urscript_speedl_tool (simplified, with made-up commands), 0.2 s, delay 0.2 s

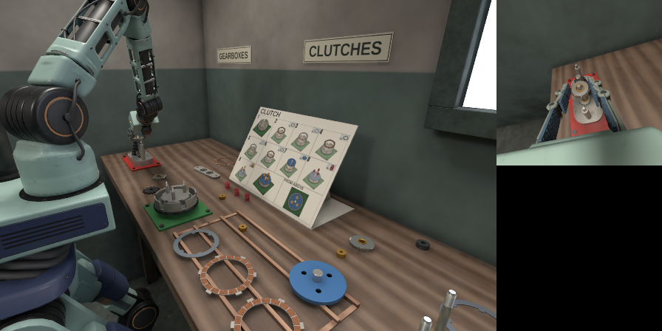R -477 287 1133, -48 56 67, 82 1 58, 43. Base. Camera 417, 0 35 94, 100 0 0

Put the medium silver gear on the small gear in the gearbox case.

speedl(in_tool([-0.016, -0.001, 0.014, 0.00, 0.00, 0.00]), a=5)
rq_move(191)
set_base([0.000, 0.000, 0.00])
